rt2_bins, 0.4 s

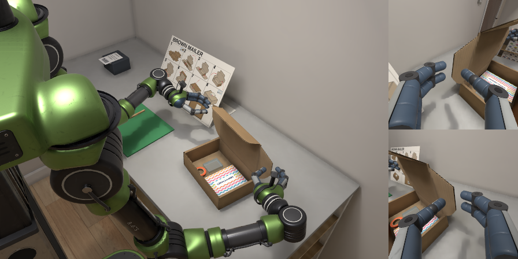R 624 -197 996, 72 65 -24, 67 -74 2, 26, tips 0 -22 146, 12 21 147, -12 21 147. L 632 204 994, 68 -69 -24, -72 -70 -2, 26, tips 0 22 146, 12 -21 147, -12 -21 147. Base. Camera 28 -652 1839, 40 62 -68, 84 -54 0

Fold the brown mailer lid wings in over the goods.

0 135 136 128 127 127 132 219 128 133 126 128 125 127 128 124 127 136 115 128 129 127 124 221 128 122 126 128 132 127 128 133 127 128 128 128
